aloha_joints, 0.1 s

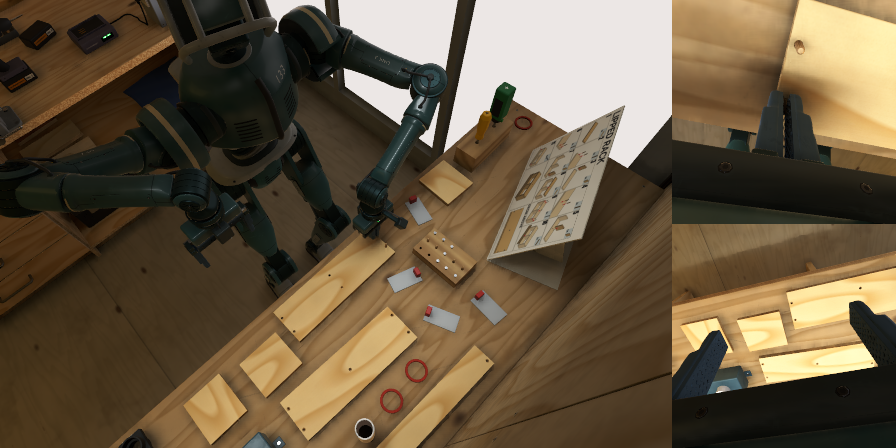R joints -13 120 32 129 -57 84 -131, 310 -276 320, 0 0 -100, 0 100 0, 110. L joints 82 24 -108 100 -103 70 -101, 411 66 33, 1 0 -100, 0 -100 0, 4. Torso joints 438. Base. Camera 823 -349 1147, -40 28 -87, 68 72 -8
[1.425, 0.422, -1.885, 1.746, -1.789, 1.229, -1.754, 0.04, -0.221, 2.094, 0.557, 2.255, -0.994, 1.463, -2.283, 1.00, 0.438, 0.000, 0.000, 0.000]

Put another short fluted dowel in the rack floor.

[1.418, 0.419, -1.890, 1.736, -1.794, 1.222, -1.753, 0.00, -0.225, 2.097, 0.558, 2.249, -0.992, 1.463, -2.286, 1.00, 0.437, 0.000, 0.000, 0.000]
